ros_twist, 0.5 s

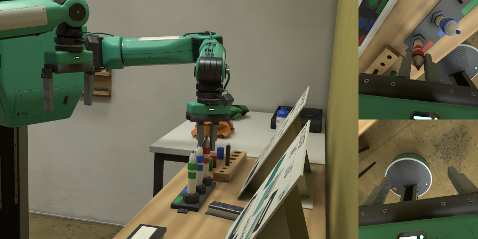R 459 -202 256, 0 0 -100, 0 -100 0, 110. L 626 141 120, 0 0 -100, -60 -80 0, 23. Base. Camera 1360 -1026 453, -57 80 -19, 81 58 4

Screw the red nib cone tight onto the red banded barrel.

right_twist: {linear: {x: 0.000, y: 0.000, z: 0.000}, angular: {x: 0.00, y: 0.00, z: 0.00}}
right_gripper: {position: 0.110}
left_twist: {linear: {x: 0.001, y: 0.000, z: -0.001}, angular: {x: 0.01, y: 0.00, z: -2.24}}
left_gripper: {position: 0.017}
cmd_vel: {linear: {x: 0.000, y: 0.000}, angular: {z: 0.000}}
